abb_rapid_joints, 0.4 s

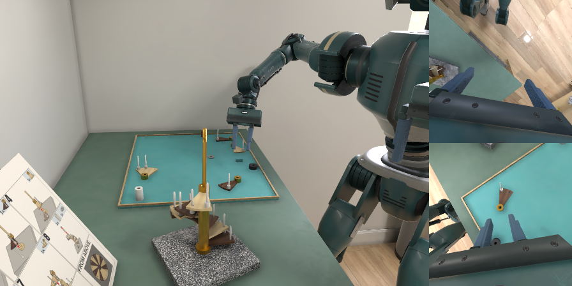R joints 82 123 -106 134 -86 44 -35, 257 -392 109, 40 31 -87, 62 -79 1, 35. L joints 97 47 -74 117 -76 107 -107, 379 174 292, 0 0 -100, 0 100 0, 110. Torso joints 362. Base. Camera 936 307 504, -59 -72 -37, -78 62 2
T_ROB_R: MoveAbsJ [81.5,123.3,-106.1,134.4,-85.7,44.0,-35.3], vmax, fine, tool0;
T_ROB_R: g_MoveTo 34.8;
T_ROB_L: MoveAbsJ [96.9,46.6,-73.9,116.5,-75.9,106.5,-107.3], vmax, fine, tool0;
T_ROB_L: g_MoveTo 110.0;
Set_torso [362.0];
Set_base [0.0,0.0,0.0];

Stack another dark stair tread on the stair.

T_ROB_R: MoveAbsJ [79.5,112.9,-113.9,131.4,-97.3,34.1,-24.8], vmax, fine, tool0;
Set_base [0.1,0.0,0.0];
